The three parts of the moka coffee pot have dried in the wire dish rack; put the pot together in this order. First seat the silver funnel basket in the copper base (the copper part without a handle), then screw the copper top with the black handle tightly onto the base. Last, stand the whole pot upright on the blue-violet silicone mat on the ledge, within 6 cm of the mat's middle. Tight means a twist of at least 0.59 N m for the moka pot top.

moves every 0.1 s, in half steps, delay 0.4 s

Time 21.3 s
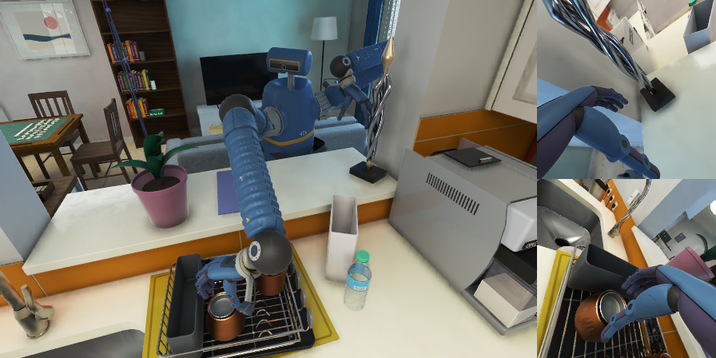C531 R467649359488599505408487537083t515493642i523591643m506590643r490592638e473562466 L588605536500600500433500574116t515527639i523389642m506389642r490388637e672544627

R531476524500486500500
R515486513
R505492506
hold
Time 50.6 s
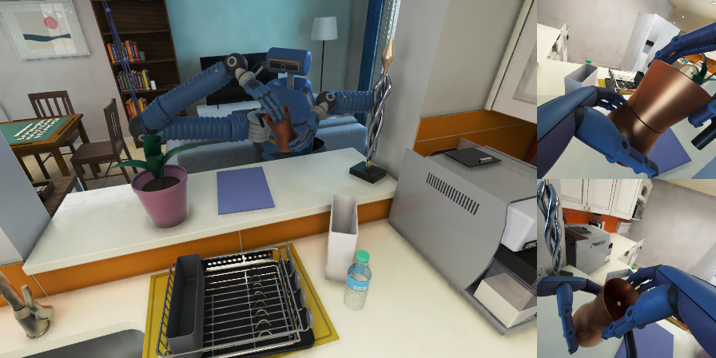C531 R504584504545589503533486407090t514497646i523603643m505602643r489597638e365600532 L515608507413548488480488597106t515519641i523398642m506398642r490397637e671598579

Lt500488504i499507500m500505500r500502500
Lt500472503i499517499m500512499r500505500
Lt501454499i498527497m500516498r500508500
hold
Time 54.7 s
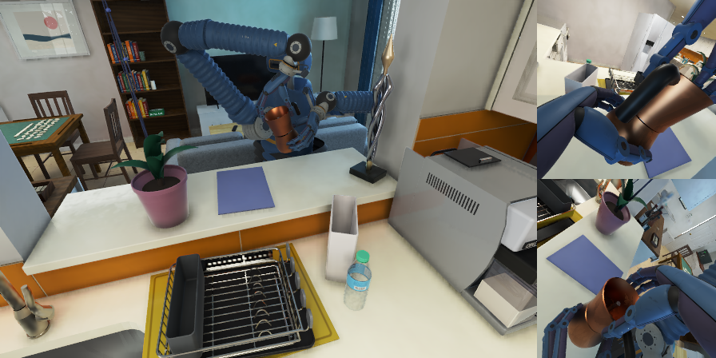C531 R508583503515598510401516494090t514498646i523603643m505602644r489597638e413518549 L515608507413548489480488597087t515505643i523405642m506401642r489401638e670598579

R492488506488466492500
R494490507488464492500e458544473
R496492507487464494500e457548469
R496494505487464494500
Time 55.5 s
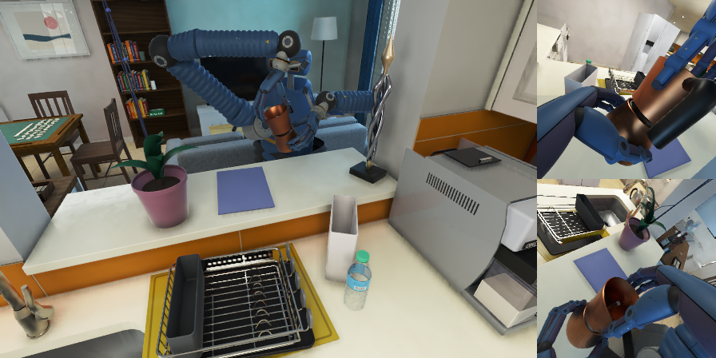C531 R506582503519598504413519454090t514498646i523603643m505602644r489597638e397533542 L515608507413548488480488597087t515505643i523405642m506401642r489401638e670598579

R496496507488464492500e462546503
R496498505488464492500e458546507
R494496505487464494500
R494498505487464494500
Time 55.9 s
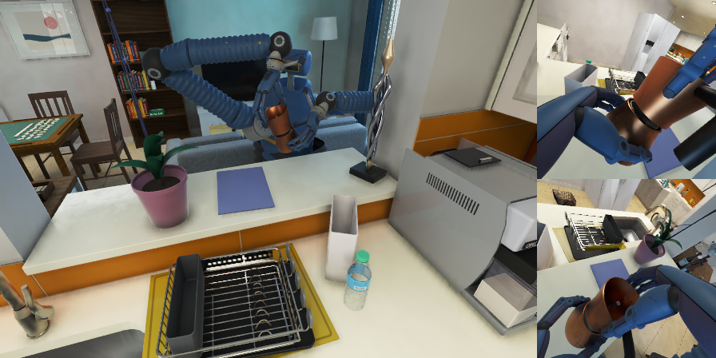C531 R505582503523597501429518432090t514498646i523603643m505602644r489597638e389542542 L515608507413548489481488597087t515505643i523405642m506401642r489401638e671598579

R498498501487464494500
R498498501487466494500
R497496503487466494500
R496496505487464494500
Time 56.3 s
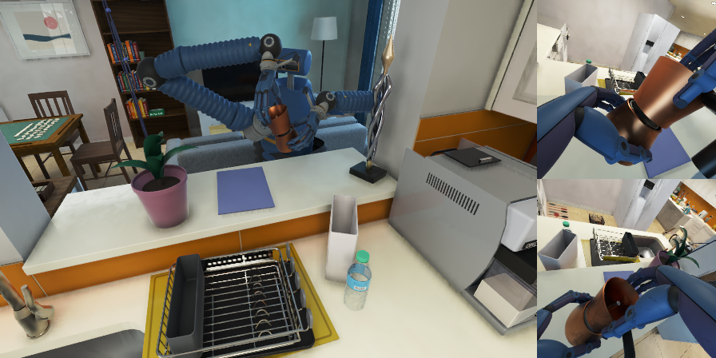C531 R505582504528596500451514414090t514498646i523603643m505602644r489597638e381554539 L515608508413548488480488597087t515505643i523405642m506401642r489401638e671598579

R496496505487464494500
R497496503487464494500
R497498503487466494500
R497498503489470495500
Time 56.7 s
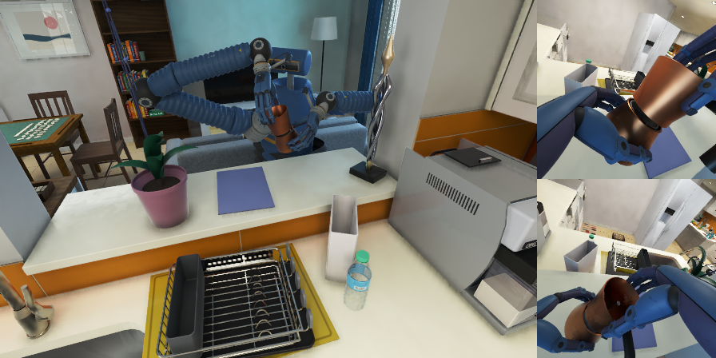C531 R504582503532595498476506403090t514498646i523603643m505602644r489597638e375572529 L515608507413548489480488597087t515505643i523405642m506401642r489401638e671598579

R499496504490474497500e517588436
R501496504494484498500
hold
hold
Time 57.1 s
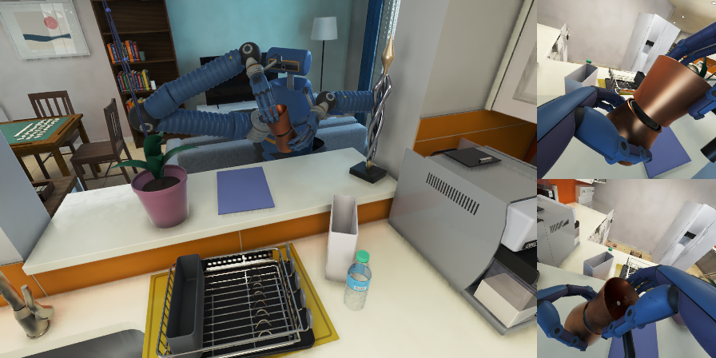C531 R503583503537593498502497400090t514498646i523603643m505602644r489597638e376593514 L515608507413548488480488597087t515505643i523405642m506401642r489401638e671598579

hold
R507496506
R510500507
R510502507
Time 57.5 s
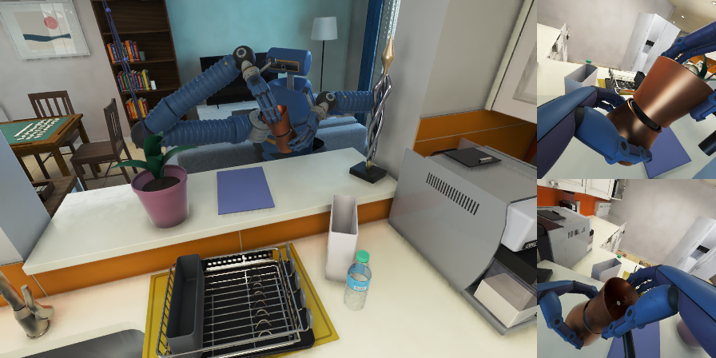C531 R503583503538592499512494401090t514498646i523603643m505602644r489597638e377599510 L515608507413548488480488597087t515505643i523405642m506401642r489401638e671598579

R508504509
R506504508
R505502506502502501500
R505500506505512504500
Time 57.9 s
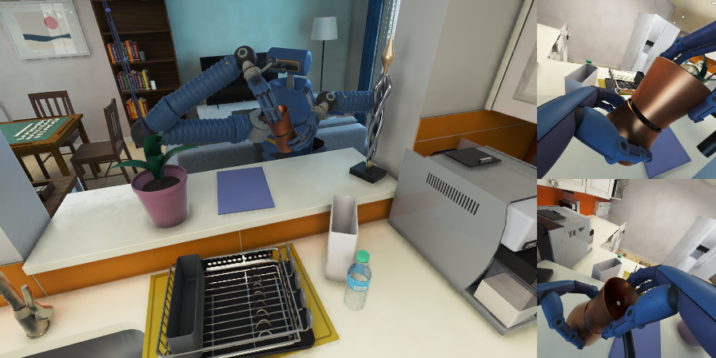C531 R505584504538592499512494401090t514498646i523603643m505602644r489597638e377597511 L515608507413548488480488597087t515505643i523405642m506401642r489401638e671598579

R505498506507524504500
R506496508511532505500
R507496506512534508500 Lt505456497i499529496m500518498
R508498502512536508500
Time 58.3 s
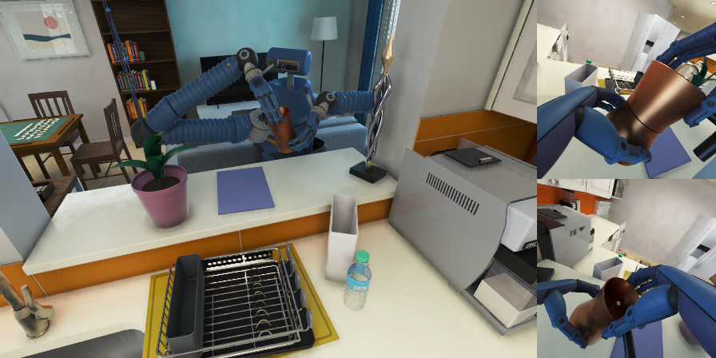C531 R505585504538593500510496401090t514498646i523603643m505602643r489597638e376594514 L515609507413548489481488597087t513505643i522405642m505401642r489401638e671598579

R506498500512536508500
R506498502513536506500
R504498501513536506500
R504498501512538508500
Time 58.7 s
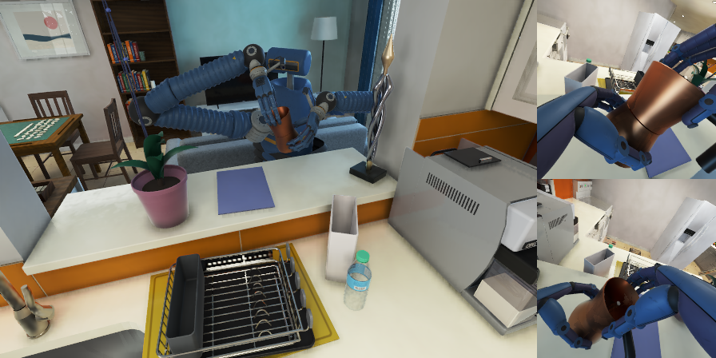C531 R506585505533594499488504401090t514497646i523602643m505602644r489597638e376571529 L515608508413548489480487597087t513507642i522408642m505403642r489403638e671598579

R505500504512536508500 Lt505455497
R505500504512536508500
R506500502514536508500
R504500499514536508500e546438520
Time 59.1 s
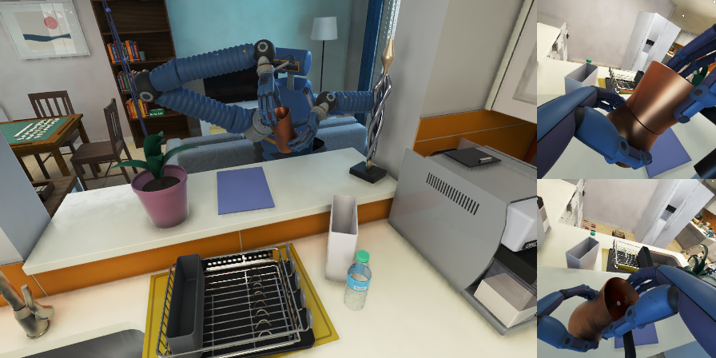C531 R507585504528596501462512408090t513497646i523603643m505602644r489597638e382552540 L515609507413548489481487597086t514507642i522407642m505403642r489403638e671598579

R504500499512536508500
R504500501513536506500
R504500501515536506500e543464488
R504500501514536508500e538480463
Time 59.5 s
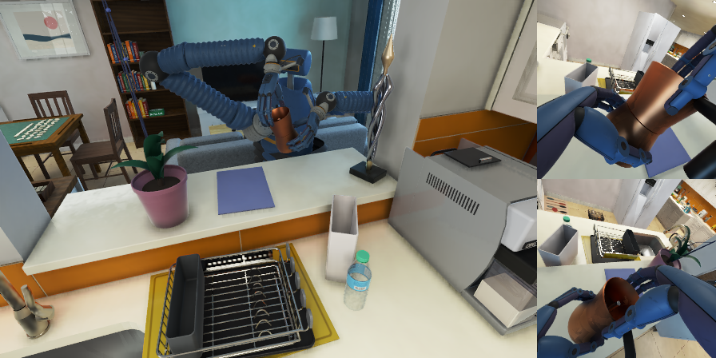C531 R508585504523597503439517423090t513498646i523603643m505602643r489597638e391537547 L515609507413548489481487597086t514507643i522407642m505403642r489403638e671598579

R504502499514536508500
R504502499515536506500 Lt506457496i499532496m501521497r500507500
R504500501515536506500e535478479
R504500501513536506500e527494458
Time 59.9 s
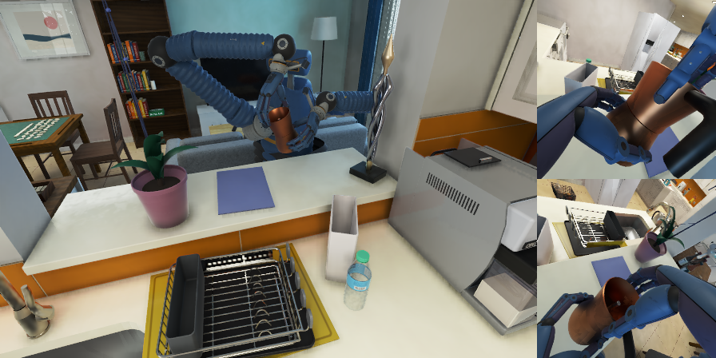C531 R508584504520598507421520443090t513498646i523603643m505602643r489597638e400529547 L515608508413548489481488597087t514505643i522406642m505401642r489401638e671598579

R502502499513536506500
R501504498515536506500e536478492
R502502501515536506500
R502502501515536506500t504540501m500482499
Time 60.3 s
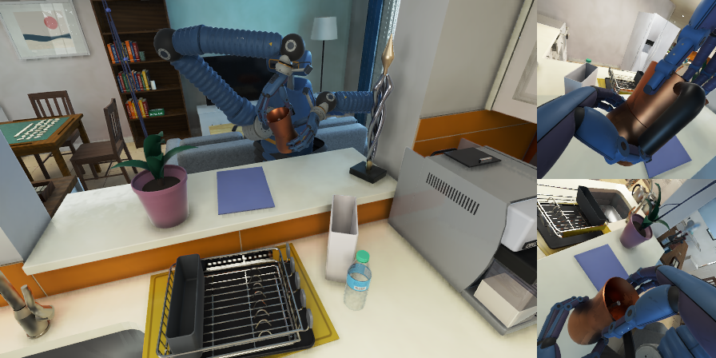C531 R509584503517598512408520467090t513498646i523603643m505602643r489597638e407524545 L515608508413548489481488597086t514505643i522406642m505401642r488401638e671598579

R502502501513536506500e527490479
R502502499513532506500e510508457
R501502498511526505500e508508465
R498498499508516502500
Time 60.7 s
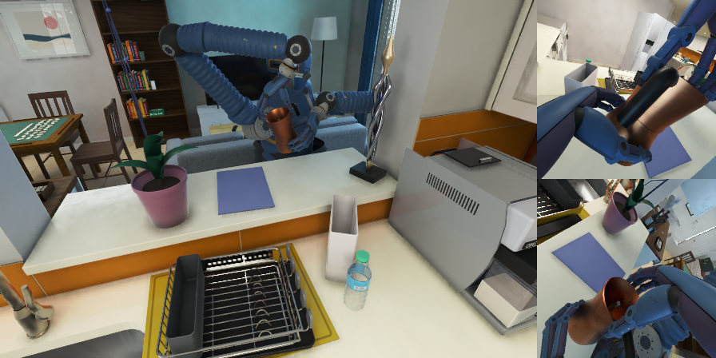C531 R509585502515597517402517494090t514498646i523603643m505602643r489597638e415518546 L515609507413548489481488597086t514505643i522406642m505401642r488401638e671598579

R497494503
R496492505
R498492506
R499492504
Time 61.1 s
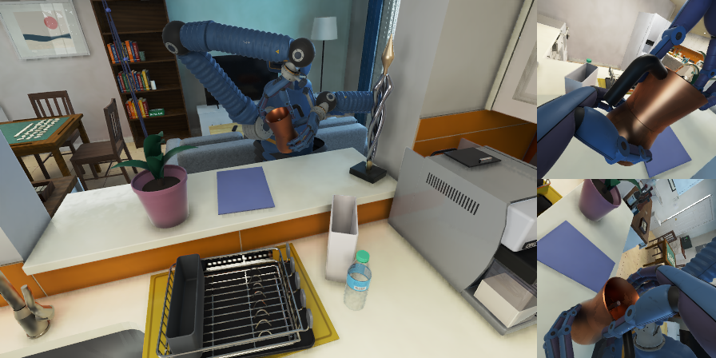C531 R509585501515596522402512516090t514498646i523603643m505602643r489597638e417518542 L515609507413548489481487597086t515505643i522405642m505401642r488401638e670598579

hold
Lt502458496r501507500
hold
Lt501467499i498524498m499516499r501505500
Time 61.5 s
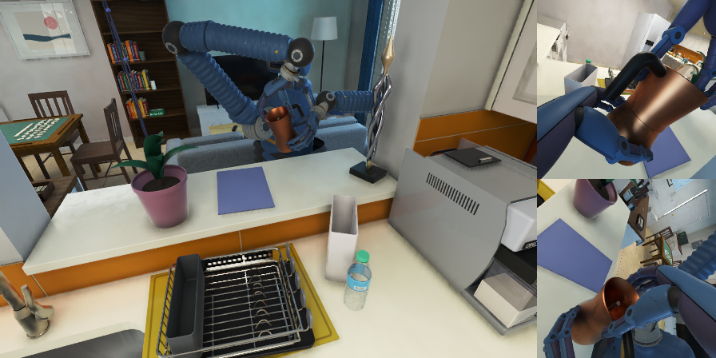C531 R508584502516596522402512517090t515497646i523603643m505602643r489597638e416518542 L515608508413548489481488597086t516505643i523405642m506402642r489401638e670598579

Lt500489501i499508500m500505500r500502500
Lt500501500i500499500m500499500r499500500
Lr499499500
Lt500500501i500499500m500499500r500499500
Li500499500m500499500r500498500
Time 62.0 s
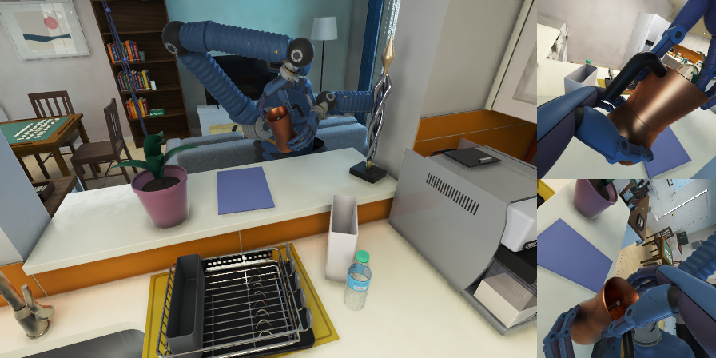C531 R508584501516596522402512517090t515497646i523603643m505602644r489597638e416518542 L515608507413548489481488597087t517506643i523405642m506401642r489401638e670598579

Rt501540501m502483499 Lt500501501i500497500m500496500r500496500
Lt500509498i500490500m500492500r500493500
Lt499515496i500486500m500490500r501490500
Lt499514496i500490500
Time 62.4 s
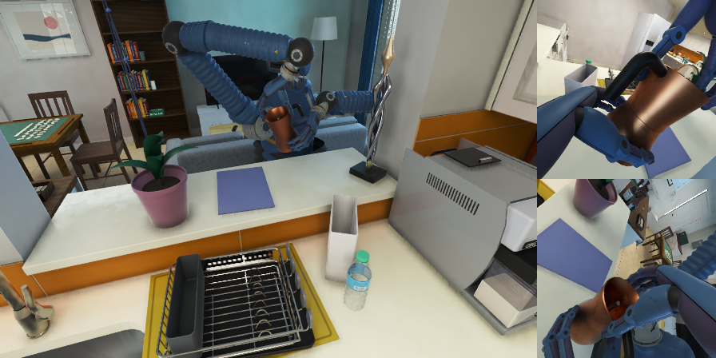C531 R508584501516596522402512517090t515498646i523603643m505602643r489597638e416518542 L515608507413548489481488597092t517509644i523403642m506400642r489400638e670598579

Lt499509497m500497500
Lt500504498
Lt500503499
hold
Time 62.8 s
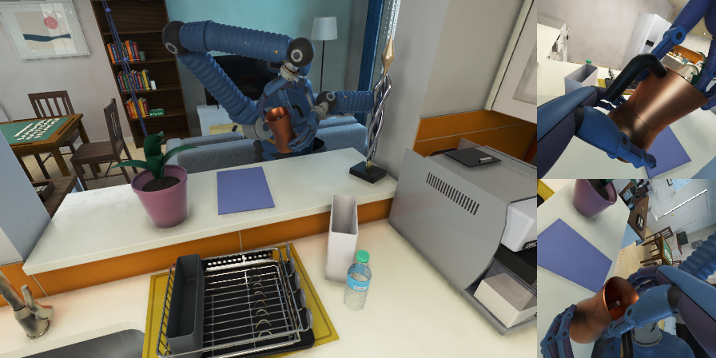C531 R508584501516596522402512517091t515497646i523603643m505602643r489597639e416518542 L515608507413548489481488597114t516520641i523390642m506390643r489391638e670598579

hold
hold
R499494504498498499500
R500494506495488496500 L499496502
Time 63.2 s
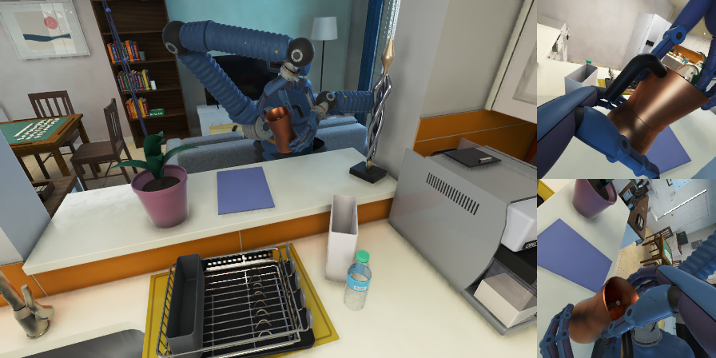C531 R508584501516596522402512517091t515497646i523603643m505602643r489597639e416518542 L515608507413548488480488597116t515527639i523389642m506389642r490389638e670598579

R500494508491476495500 L501498498
R500494508490470493500 L501498496
R500492508488468492500e469532478 L501498498
R500492508488466492500e467534476 L502496501
R497494510488464492500e467536478
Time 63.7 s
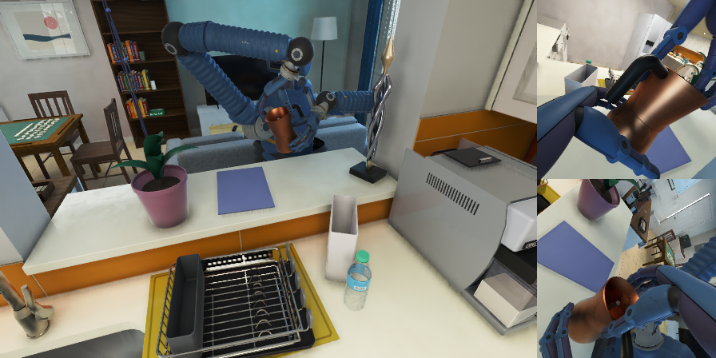C531 R508584502515597520401514508091t515497646i523603643m505602643r489597639e414520541 L515608507413548488480488597116t515527639i523389642m506389642r490389638e670598579

R497492510486466492500e464538479 L501496502
R497492510486466492500
R500494508488466492500e470532489
R498494508488466492500e473518515
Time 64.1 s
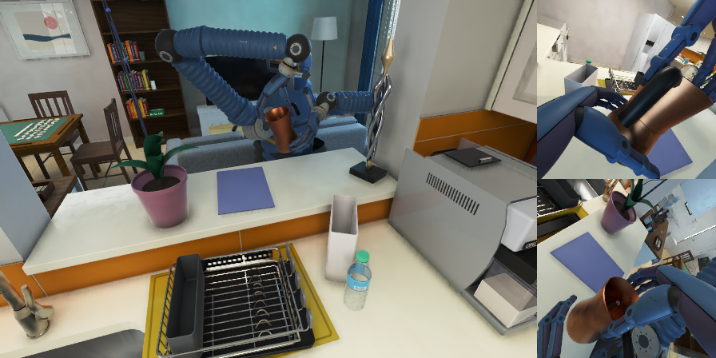C531 R508584502516598515404519481091t514497646i523603643m505602643r489597639e407526538 L515608506413548488480488597116t515527639i523389642m506389642r490389638e670598579

R497494510488466492500e469524514
R497492512486466492500e463540491
R496494507486466492500e462546487
R496494505486466492500e464534510
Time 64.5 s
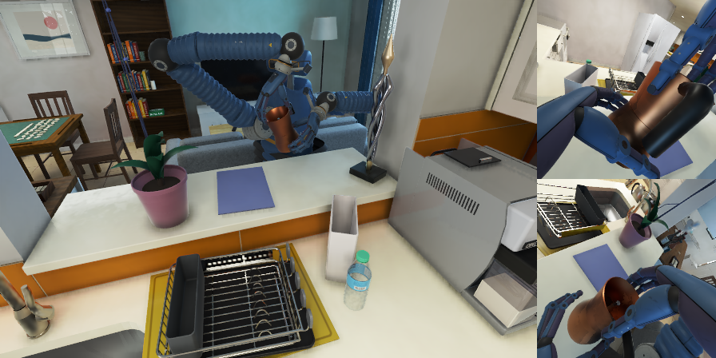C531 R508584503518598510413521456091t514497646i523603643m505602643r489597639e401532538 L515608506413548489480488597116t515527639i523389642m506389642r490389638e670598579

R496496507488464492500e462538508
R495494509488464492500e461552491
R496494507488466492500e460548501
R496496505486466492500e463550504
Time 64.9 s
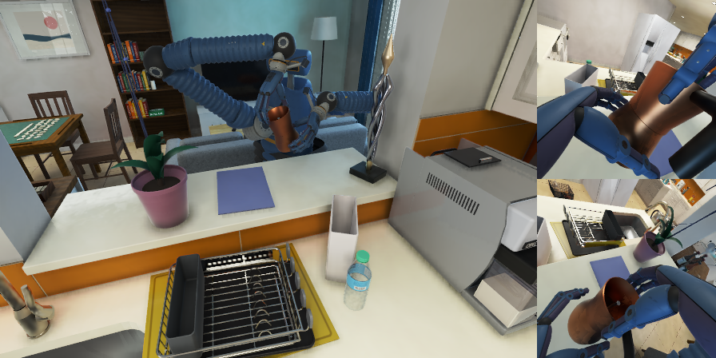C531 R507583503521598505428519433091t514497646i523603643m505602643r489597638e393539539 L515608506413548489480488597116t515527639i523389642m506389642r490389638e670598579

R496494507486466492500
R496494505486466492500
R495496503488466492500
R495496503488466492500
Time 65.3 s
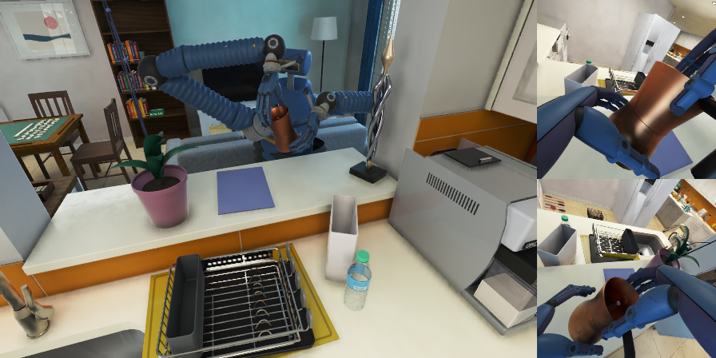C531 R507583504525597502450515415091t514497646i523603643m505602643r489597638e385548540 L515608506413548489481488597116t515527639i523389642m506389642r490389638e670598579

R496496505488466492500
R496494507485466494500
R496494505485466494500
R497494503488466492500e502622413
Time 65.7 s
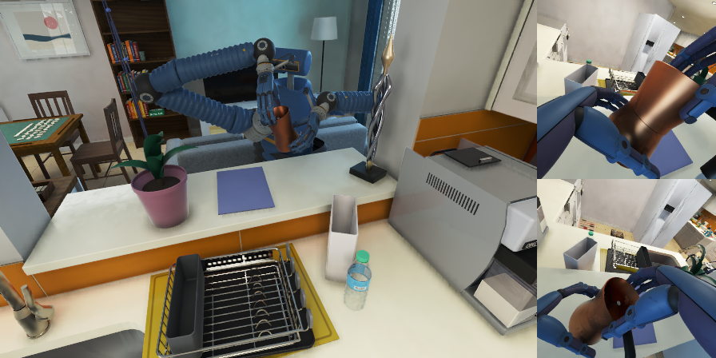C531 R506584504530595500474508404091t513497646i523603643m505602643r489598638e378565532 L515608506413548488480488597116t515527639i523389642m506389642r490389638e670598579

R497496503490468493500
R498496501491474495500
R499496504495486496500
hold
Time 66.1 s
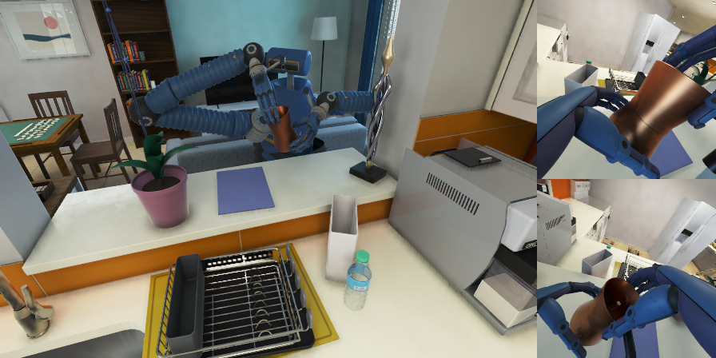C531 R505583504535594499499499400091t513497646i523603643m505602643r489598638e375586518 L515608506413548488480488597116t515527639i523389642m506389642r490389638e671598579

R502492507500500500500
L500496506
hold
hold
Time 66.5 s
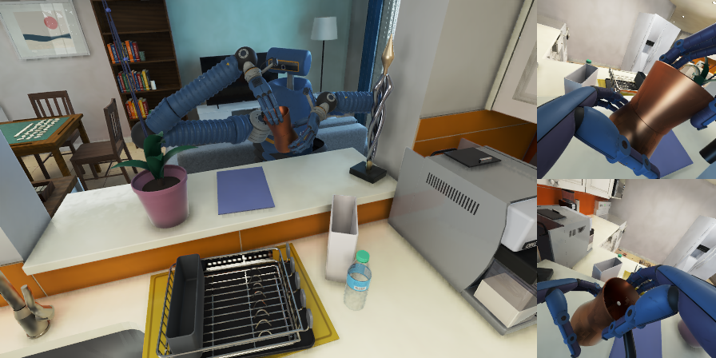C531 R505584504538592499511494401091t513497646i523603643m505602643r489598638e378599508 L515608506413548489480488597116t515527639i523389642m506389642r490389638e671598579

hold
L498498501
hold
R501492504
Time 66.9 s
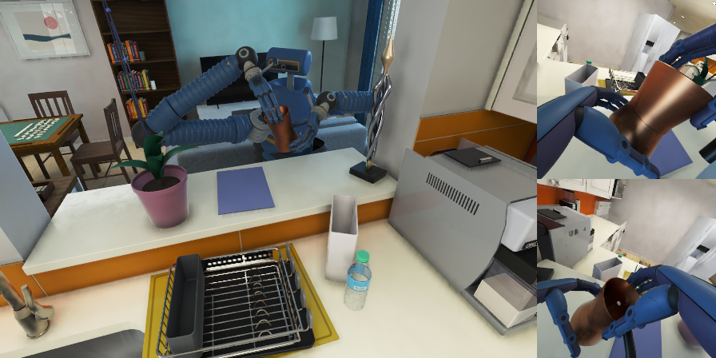C531 R505584504538593499512494401091t513497646i523603643m505602643r489598638e378599508 L515608506413548488480488597116t515527639i523389642m506389642r490389638e671598579

hold
L499498502
L499498502
hold
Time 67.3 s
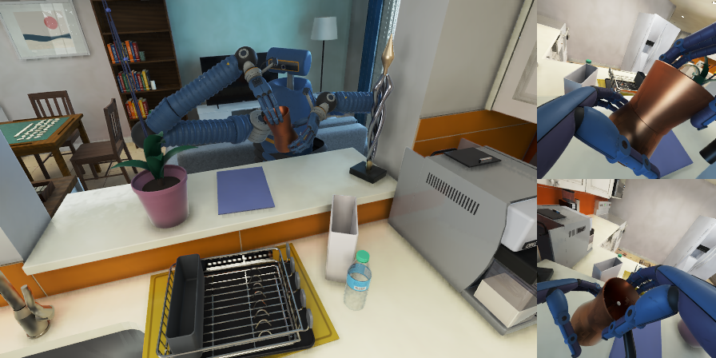C531 R505584504538593499511494401091t513497646i523603643m505602643r489598638e378599508 L515608506413548488480488597116t515527639i523389642m506389642r490389638e670599579

Rt504540501i497467499m501482499r501496500 L495498503
L493500504t500497501i500503500m500504500r500503500
Lt500494502i500507500m500507500r500506500
Lt500492502i500510500m500510500r500509500
Lt500491502i500510500m500510500r500510500
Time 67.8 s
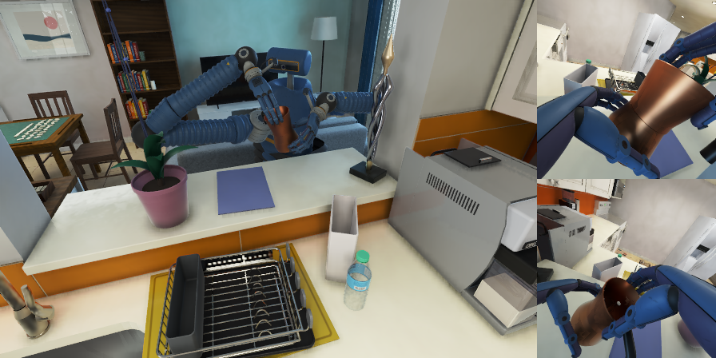C531 R505584504538593499511494401091t513497646i523603643m505602643r489598638e378599508 L515609506413548488480488597116t515527639i523389642m506389642r490389638e670599578

Lt499491503i500510500m500510500r500510500
Lt499492502i500510500m500510500r500511500
Lt500492500i500511500m500500499r500511500
Lt500496501i500502500m500501499r500501500
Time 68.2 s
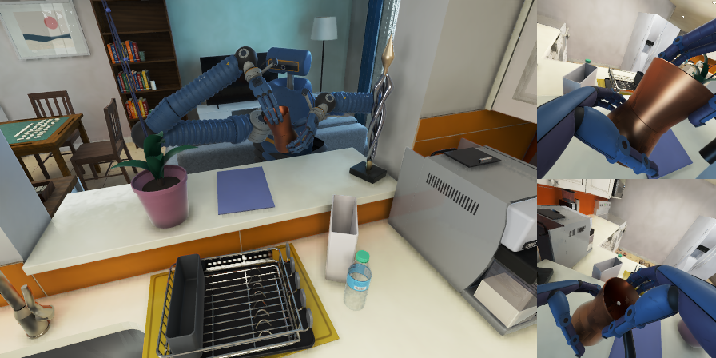C531 R505584504538593499511494401089t514498646i523603643m505602643r489597638e378599508 L514609506413548489480488597107t515520641i523398642m506398642r490397638e670599578

Lt500479503i499510500m500506499r500503500
L501496504t501461503i498520499m500512499r500505500
R501492504502506501500 Lt501454501i498524498m500514499r500507500
R503492505505516504500 Li498529496m500519498r500508500
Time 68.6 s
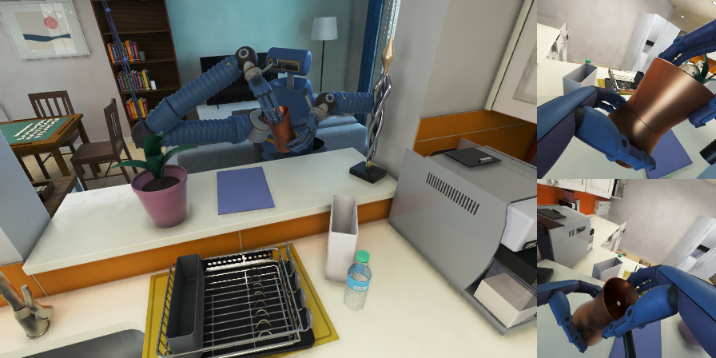C531 R505584504538593499511495401089t515498646i523603643m505602643r489597638e378599508 L514609506413548488480488597093t515514642i523408642m506403642r490405638e670599578

R504490507509526505500 Lt502454497
R506490508513536506500 Lt502454497
R507492506515540506500
R505492504515540506500
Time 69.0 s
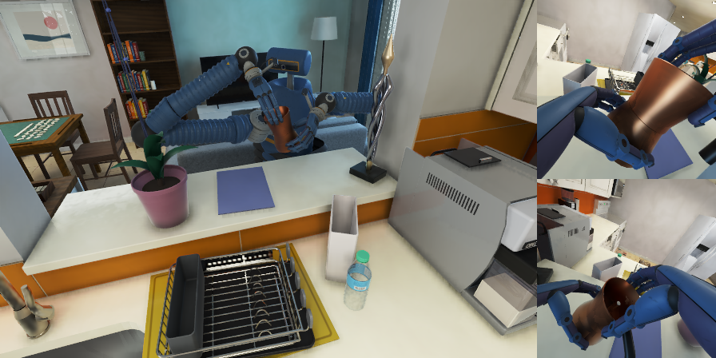C531 R505584503537593499508496400089t514498646i523603643m505602643r489597638e376592514 L514609505413548489481488597089t515510643i523408642m506404642r489404638e670599578

R503492503517540507500 L500498500
R503492503517542507500e532408549
R505492504516542509500
R505492504517540507500
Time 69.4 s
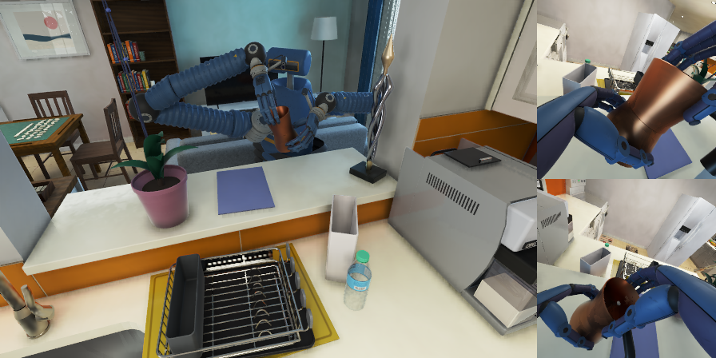C531 R506584504532595499482505402089t514499646i523603643m505602643r489597638e377568530 L514609506413548489481488597089t515510643i523408642m506404642r490404638e670599578

R505492504517540507500 Lt502457497i498532495m500522497r500509500
R503492503517540507500
R503492503519542508500
R504494501519542506500
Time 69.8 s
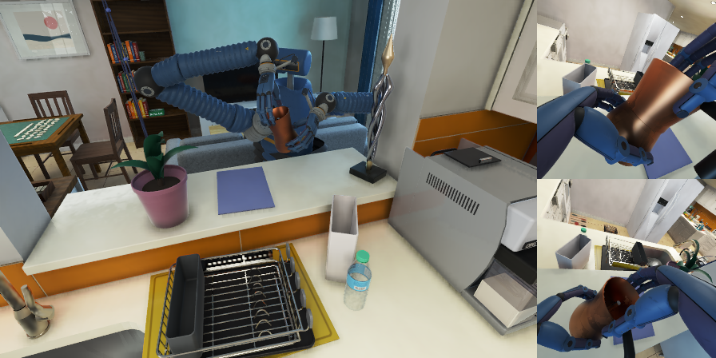C531 R506584504525597500453513413089t514499646i523603643m505603643r489598638e385547541 L514609506413548489481488597089t515508643i523406642m506402642r490402638e670599578

R504494501517542505500e550448513
R504494501517542507500e544466484
R502494499519544508500e541476466
R502496499521544506500 Lt504457498m499522497
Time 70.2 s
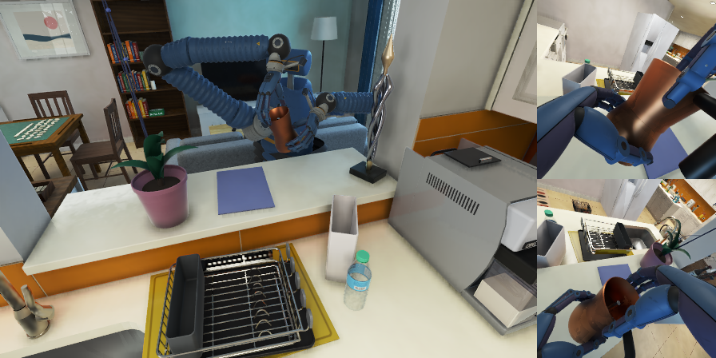C531 R507583503520598504429518432089t512499646i524603643m506603643r489598638e396532549 L514609506413548489482488598088t514508643i523406642m506402642r490402638e670599578

R502494499519544506500t509538501r499496500e548464499
R502494501519544508500e539478482
R501494502517542507500t513538501e528494462 Le495494496
R500496500517538505500
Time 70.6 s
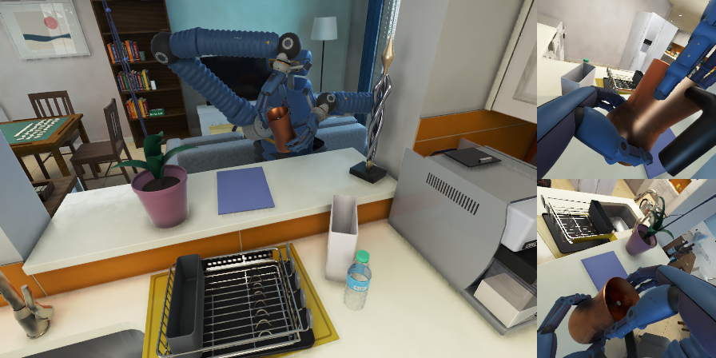C531 R508584502517598509412519457089t509500645i525603643m507603643r490599638e405525547 L514609506412548491483487598088t514508643i523407642m506402642r490402638e670599578

R498496499515536504500t521538502i490468499m495480499r498494501
R499494502515534504500 Lt507456497i498530495
R501492502514530502500t524538502
hold
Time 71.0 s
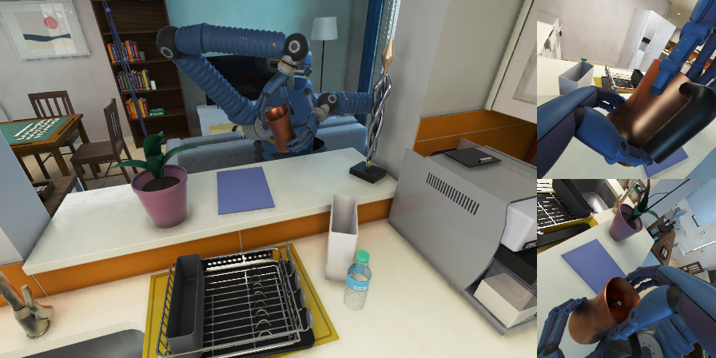C531 R508584502515598513403517481087t500501645i529602643m510604643r490602638e410522543 L514609506412547494486486598088t513509643i523408643m506403643r490402638e670598578

Rt526539502m494480499r499494501
R499496504
Rt526540502i488467499
R498494506506512500500 Lt507457497r499508500
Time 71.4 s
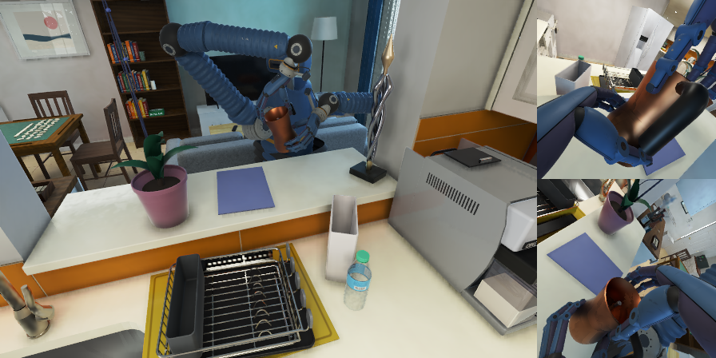C531 R508584501514598516402516492088t499501644i530603643m510604643r490603638e413519544 L514608506411546497489485598088t513509643i524408643m506403643r490403638e671599579

R500494508501500496500t527540502r499495500e493510490
R499494510497490495500e480520484
R497494510495484494500t524542502r500496500
R498494508497488495500 Lt504476501i498518498m500512498r499505500
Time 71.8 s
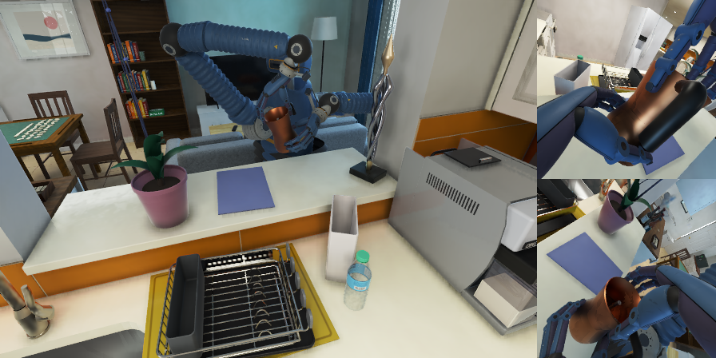C531 R508584501514598516402516491089t501500644i530603643m508604643r489602639e412520544 L514608506411546497489485598088t514508643i524407643m506403644r490403638e671599579

R498494506501500496500t517542501i491466499r501496500 Lt500498500i500502500m500501500r500501500
Lt499501500i500499500m500499500r500499500
Ri492464499m500481499 Lr500499500
Rt506539500i495464499m502483499r501497500 Lt499500501r500499500
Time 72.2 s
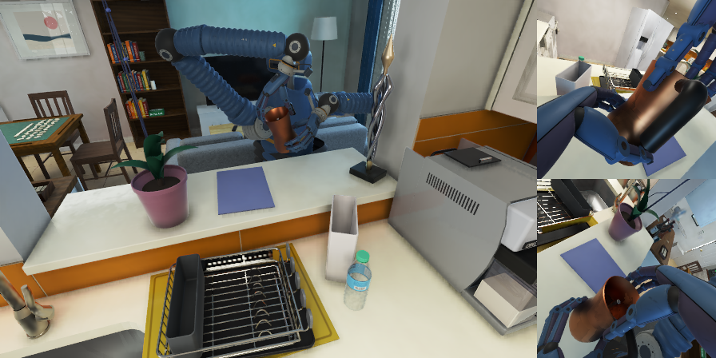C531 R508584502515598513406519472094t514496645i526606642m505604643r488600639e406526541 L514609506412547494487486598088t515508643i524407643m506403644r490403638e670599578

Rt500538500m503485499r501497500 Lt500499501i500499500m500499500
R497494503499504502500t498538500i498464499m504485499r501498500 Lt500503499i500495500m500495500r500496500
Rt496538501i498464500r502500500 Lt501511497i499486500m499489499r500490499
Rt494537501i499464500 Lt501514496i499485499m499488498r500488499
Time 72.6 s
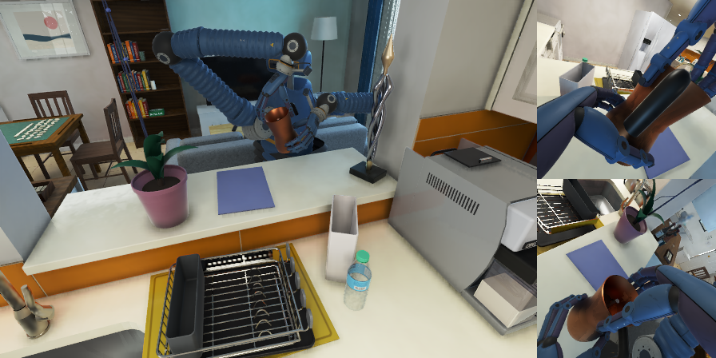C531 R508584503517598514406520472087t528501646i520605642m501601643r488597639e406526541 L514609506412547491483487598093t514511643i524405643m506401644r490400638e670598578

Rt493538501m505484499r501498500 Li499491499m500494498
Rt493539501 Li500498499m500500499r500499500
Rt494540502r501497500 Li500501500r500502500
Rt495540501 Lr500503500
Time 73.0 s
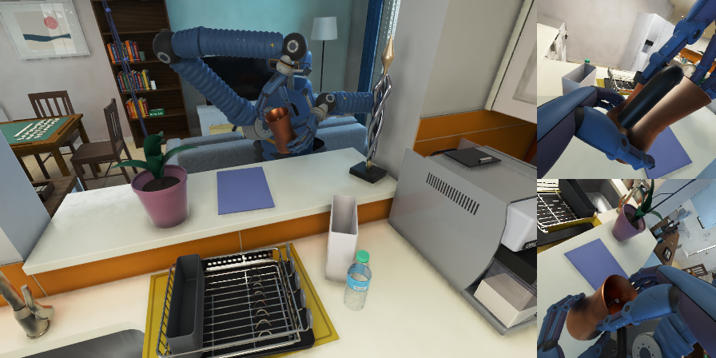C531 R508584503517598514406520473091t526498646i520606642m502602643r489597639e406525542 L514609506413548489481488597111t515519641i523394643m506392643r490392638e670598578

hold
R493496502 L505494504
R479502500t498538501m504482499 L515488506
R468508497 L529480508
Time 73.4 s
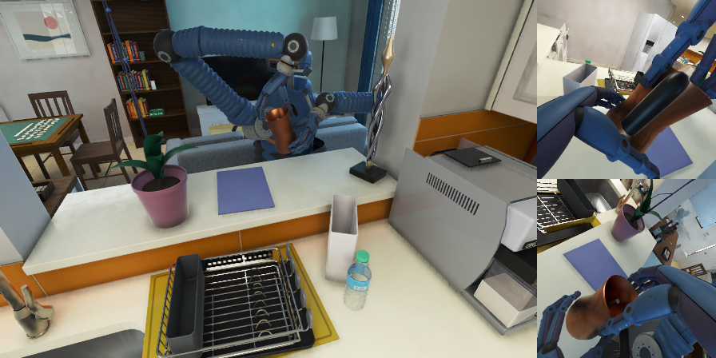C531 R508584503516598513405519474092t518497646i522606642m503603643r489599639e407525542 L514609506413548488480488597116t515526639i523390642m506389642r490388637e669598578

R459514492499500502500 L543472510
R452518486496502507500e468534489 L555466510
R447524474491504516500e479522494 L559464511
R442530462488506521500e502488528 L551470511
